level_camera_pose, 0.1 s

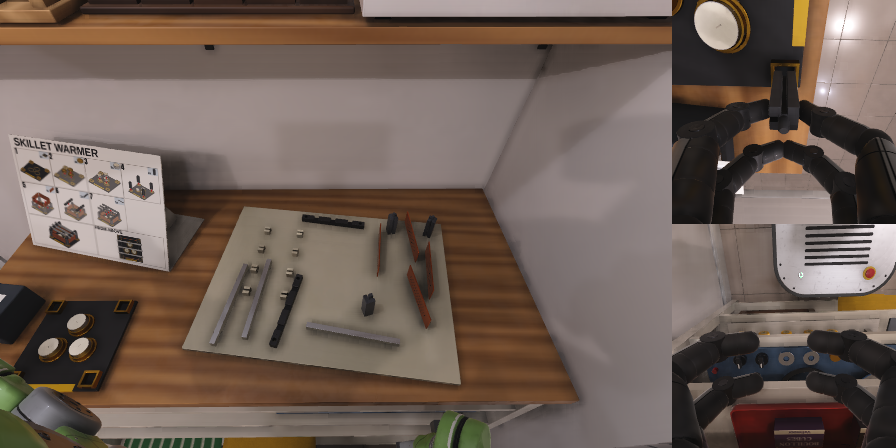R 192 825 64, 0 100 0, -100 0 0, 34, tips 19 -25 130, 18 25 131, -18 25 131, -18 -25 130. L -678 619 186, -20 98 0, 1 0 -100, 15, tips 18 15 145, 18 -16 146, -18 -5 142, -18 5 142. Base. Head 0 49. Camera 1593, 0 75 66, 100 0 0
R548706266500600500400500500034t500500500i500500500m500500500r500500500 L330655297480598500501500400015t500500500i500500500m500500500r500500500 B500500500 E500500

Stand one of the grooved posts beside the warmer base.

L330655297480598500500500400000t500475487i500535480m500524486r500476485 E499500
